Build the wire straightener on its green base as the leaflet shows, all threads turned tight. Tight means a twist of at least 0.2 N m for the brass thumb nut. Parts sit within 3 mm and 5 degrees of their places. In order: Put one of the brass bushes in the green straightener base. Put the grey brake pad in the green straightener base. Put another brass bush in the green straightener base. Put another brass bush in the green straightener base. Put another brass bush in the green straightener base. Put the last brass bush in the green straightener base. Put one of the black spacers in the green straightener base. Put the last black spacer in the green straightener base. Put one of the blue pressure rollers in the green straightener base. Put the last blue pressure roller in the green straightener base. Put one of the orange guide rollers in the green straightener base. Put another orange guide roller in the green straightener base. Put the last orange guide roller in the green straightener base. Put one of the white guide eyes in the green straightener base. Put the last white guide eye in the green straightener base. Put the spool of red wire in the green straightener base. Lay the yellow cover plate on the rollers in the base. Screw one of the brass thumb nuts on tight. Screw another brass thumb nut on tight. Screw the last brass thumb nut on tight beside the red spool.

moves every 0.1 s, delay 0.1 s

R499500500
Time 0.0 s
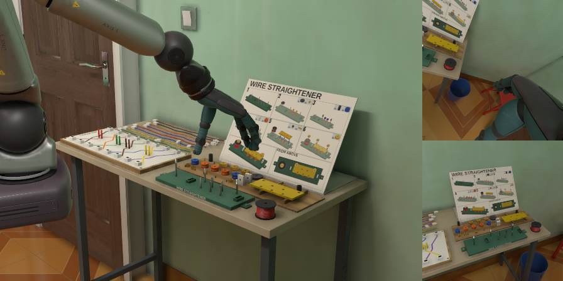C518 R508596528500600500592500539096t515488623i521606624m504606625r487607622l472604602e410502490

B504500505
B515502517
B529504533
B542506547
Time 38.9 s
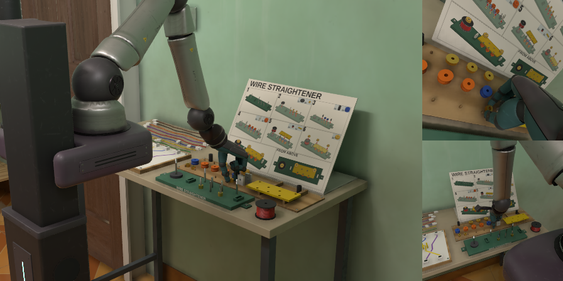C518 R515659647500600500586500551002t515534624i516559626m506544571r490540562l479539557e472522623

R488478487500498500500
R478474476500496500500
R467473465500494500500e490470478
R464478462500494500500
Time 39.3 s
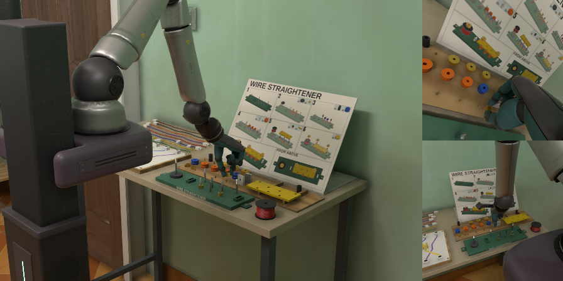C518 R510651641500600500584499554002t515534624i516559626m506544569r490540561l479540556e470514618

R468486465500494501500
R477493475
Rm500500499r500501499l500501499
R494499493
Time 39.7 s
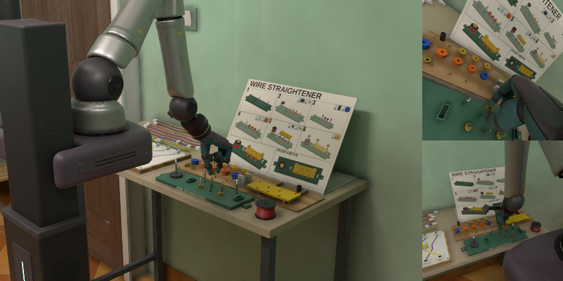C518 R501648632500600500581500558002t515534624i516559626m506544569r490541561l479540556e469509614

hold
R499500498
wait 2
R500501499
R500502499
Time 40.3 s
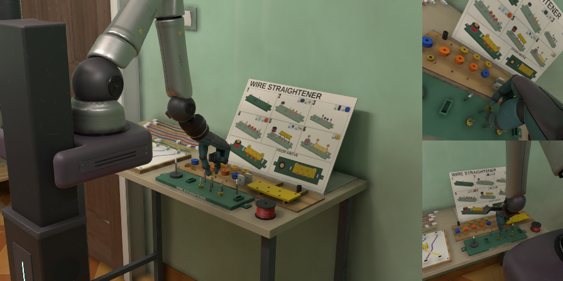C518 R501648632500600500581500558002t515534624i516559626m506544569r490541561l478541555e469509614

R499504499
R499506498
R499508498
R500510499
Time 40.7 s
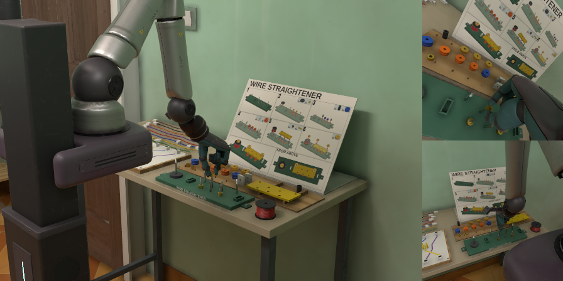C518 R501650632500600500581500558002t515534624i516559626m506544569r490541561l478541555e470511615

R500514499
R500517499
R500518499
R500516499
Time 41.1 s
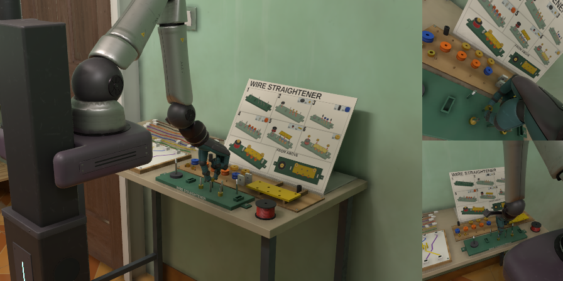C518 R501654632500600500581500558002t515534624i516559626m506544569r490541561l478541555e473516618

R500511498
R500506498
hold
hold
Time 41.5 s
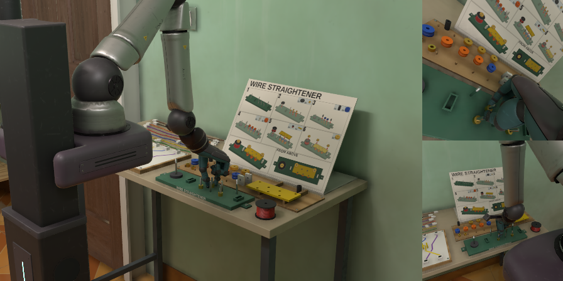C518 R501658632500600500581500558002t515534624i516559626m506544569r490541561l478541555e474519620

hold
Rt501502500i501498499
Rt499500500i500499500
Rt500498500i500502500
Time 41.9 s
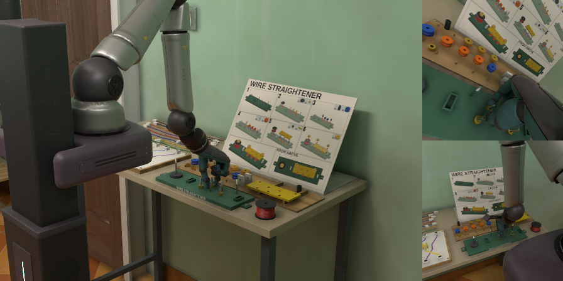C518 R501658632500600500581500558002t515534625i516559626m506544569r490541561l478541555e474519620

Rt500496500i499504500
Rt500494500i499508500m500500502r500500501l500500501
Rt500496500i499508500m500499503r500499503l500500502
Rm500499503
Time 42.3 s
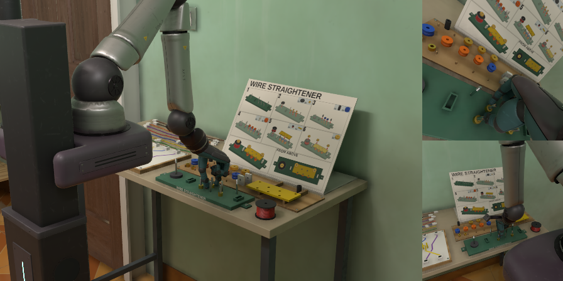C518 R501658632500600500581500558010t515528625i515565626m506544570r490541562l478541556e474519620

Rm500500502r500499503l500500502
R500497499m500500502
R500493499i499501500m500500502r500500502
R500487500i500499500l501499502
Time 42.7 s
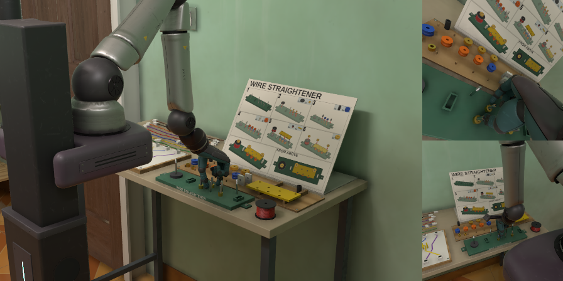C518 R501657632500600500581500558012t515528624i515568626m506543573r490540565l478541558e474518619

R499480501i500498500
R497475508500498499500l500499501
R492472520500495500500l500499500
R487474536500491500500i500499500
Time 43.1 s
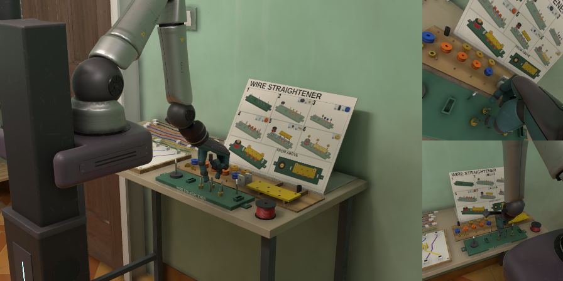C518 R499649635500600500580500561011t515528624i515566626m507543574r490540566l479539559e469512616

R482480551500488500500
R479488560500486500500
R477496565500485500500
R476502566501484500500
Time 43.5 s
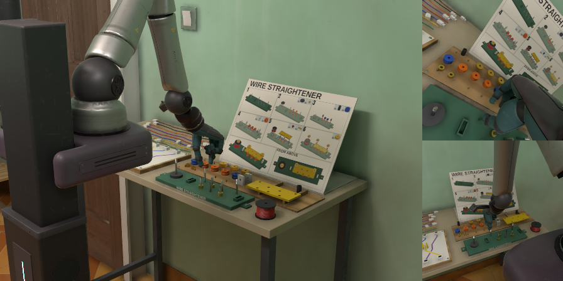C518 R494646651500600500571500570011t515528624i515566626m507543574r490540566l479539559e460509617

R476508565501484500500
R479511557501486500500
R484513545500489500500
R489511529500493500500
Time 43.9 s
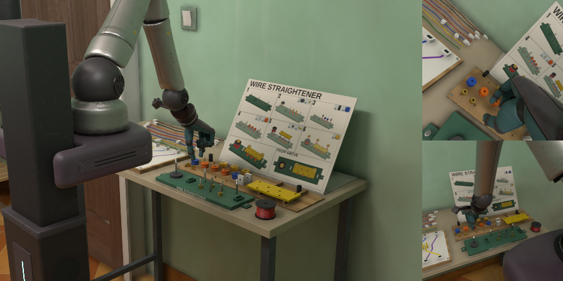C518 R486649672500600500558500581011t515528624i515566626m507543574r490540566l479539559e456514624

R494507516
R497503506
hold
hold
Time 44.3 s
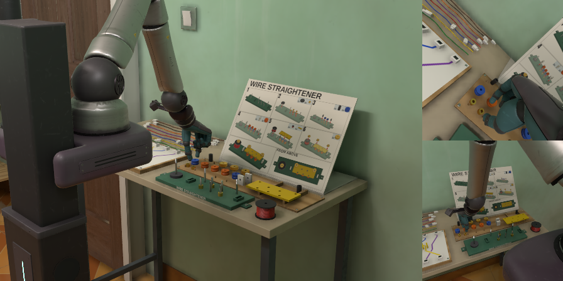C518 R485651675500600500556500583011t515528624i515566626m507543574r490540566l479539559e455516626

hold
R500506499
R499512499
R499518499
R499519499
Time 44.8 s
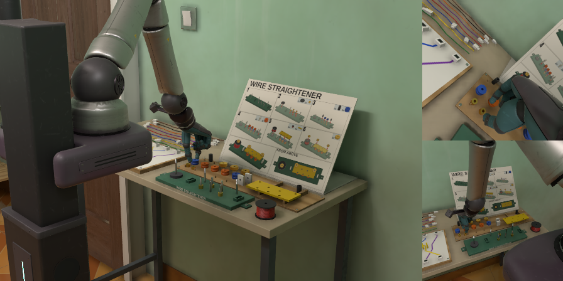C518 R485654675500600500556500583011t515528624i515566626m507543574r490540566l479539559e456519627

R500517498
R500513498
R500508498
hold
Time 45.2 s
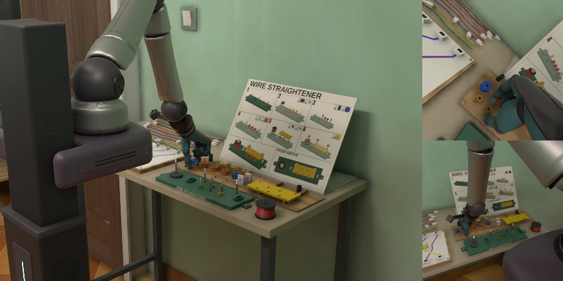C518 R485659675500600500556500583011t515528624i515566626m507543574r490540566l479539559e457523630

hold
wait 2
Rt500505500i501494500
hold
Rt500505500i501493500
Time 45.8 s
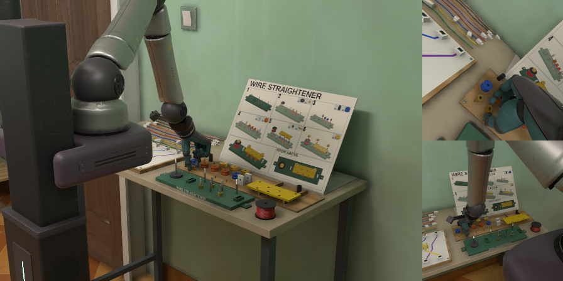C518 R485659675500600500556500583008t515530625i515563626m507543574r490540566l479539559e457523630

Rt500505500i500493500
Rt500505500i500494500
Rt500502499i500496498
Rt500505498i501494497m500500498r500500498l500501498
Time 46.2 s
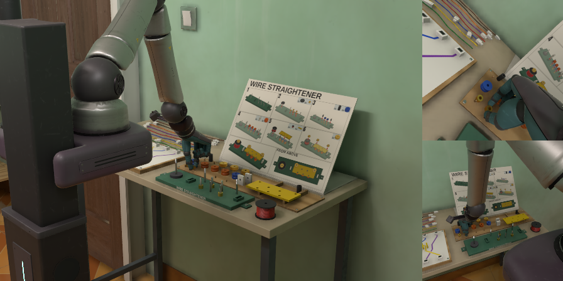C518 R485659675500600500556500583002t515534625i516558627m506543574r490540566l479539559e457523630

R500500499m500500497r500500497
R500497499i501496499m500500497l501500497
R500492499t501504499m500500497r500501498l500500498
R501485494
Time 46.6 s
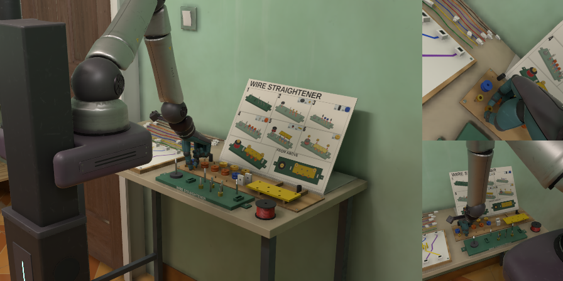C518 R485659675500600500556500583002t515534624i516558626m507543570r490540563l479539556e457523630

R504477485
R508472471501501500500t500505499m500500499r499500498l500501499
R512472454501502500500
R515474442500503500500
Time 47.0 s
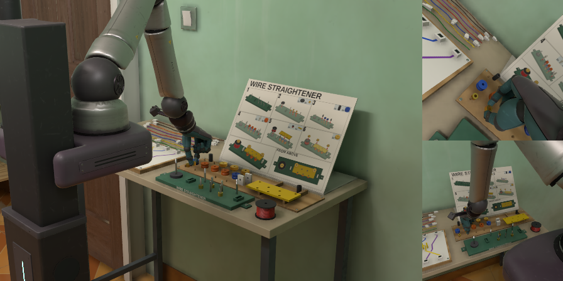C518 R487652670500600500557500582002t515534624i516558626m507544569r490541561l478540555e460515623

R517479434500503500500
R518483431500503500500
R518488429500503501500
R518492429500503501500
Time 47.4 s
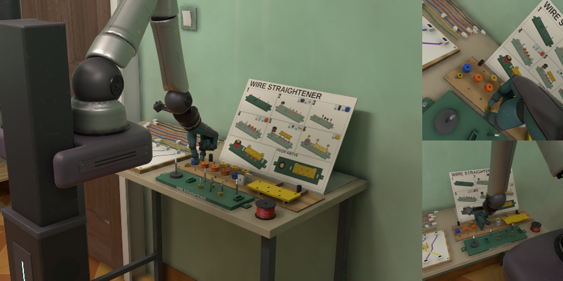C518 R492646649501600501560499580002t515534625i516558626m507544569r490541560l478541555e468507612

R517498430500503501500
R515504439500503500500
R511510454
R507511470500502500500
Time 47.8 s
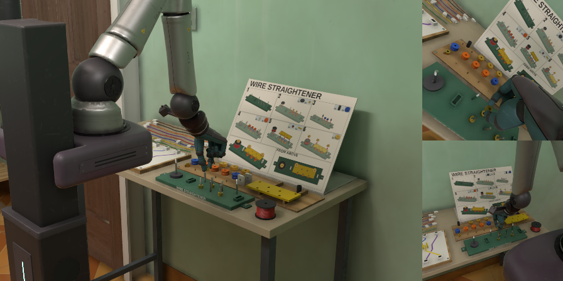C518 R498645629500600501562499578002t515534625i516558626m507544569r490541560l478541555e479507603

R503508484
hold
hold
hold
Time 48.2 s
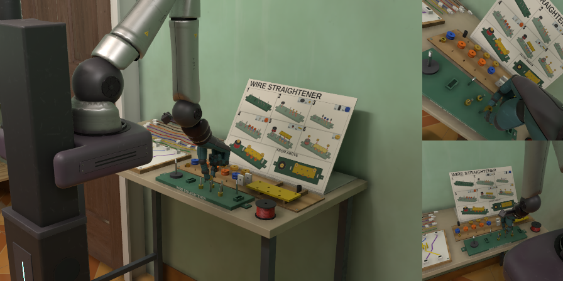C518 R499648623500600500563500577002t515534625i516558626m507544569r490541560l478541555e482509603

hold
R500501500
R501502500
R501504500
R501506499
